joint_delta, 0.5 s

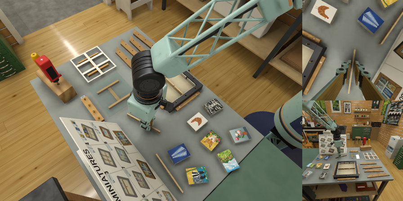R joints 32 47 86 0 48 37, 782 -461 851, 0 0 -100, 93 36 0, 13. Torso joints 29. Base. Camera 976 -209 1583, -32 -39 -86, -78 62 1

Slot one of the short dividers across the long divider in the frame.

R500499501500499500487
